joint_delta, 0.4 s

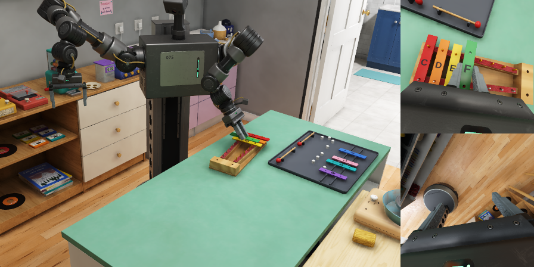R joints -1 128 1 117 -70 33 124, 349 -529 1026, 0 0 -100, 0 -100 0, 110. L joints 118 -6 -133 131 -75 -11 81, 465 199 863, 45 42 -79, 68 -73 -1, 24. Torso joints 631. Base. Camera 1994 -529 1688, -85 29 -44, 30 95 5

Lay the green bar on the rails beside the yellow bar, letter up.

R500500500499500500500500 L476491490490498482509476
